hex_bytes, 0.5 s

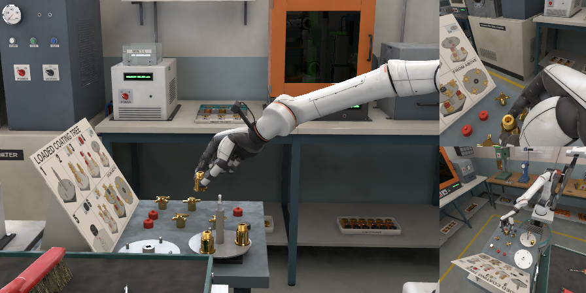R -51 459 1381, -59 78 -20, -31 0 95, 11, tips 21 44 176, 23 88 178, 9 64 90, -14 60 80, -31 60 72. Base. Camera 588, 0 26 97, 100 0 0

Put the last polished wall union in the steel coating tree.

99E475828A997F24DFFFF8008008008008008008007FD7F4800800800800800800800800800
